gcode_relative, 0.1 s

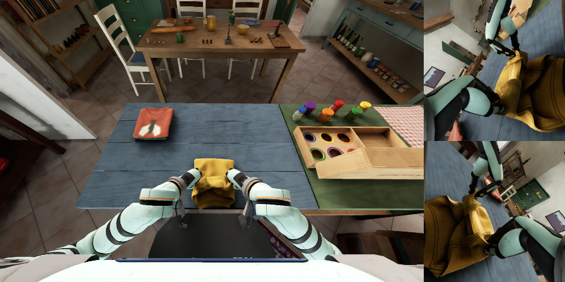R 295 -67 885, 21 0 -98, 79 59 17, 0, tips 14 31 105, 18 43 106, 4 44 107. L 295 67 885, 21 0 -98, -78 60 -17, 0, tips 14 -32 105, 18 -45 106, 4 -44 106. Base. Head 0 50. Camera 123 10 1394, 57 -1 -82, 0 -100 1

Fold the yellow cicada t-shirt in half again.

T1 G91 G1 X-3.7 Y0.1 Z-4.7 A-0.6 B-0.2 C0.7 S0.0
T2 G91 G1 X-3.6 Y0.3 Z-5.4 A0.2 B-0.1 C-0.4 S0.0
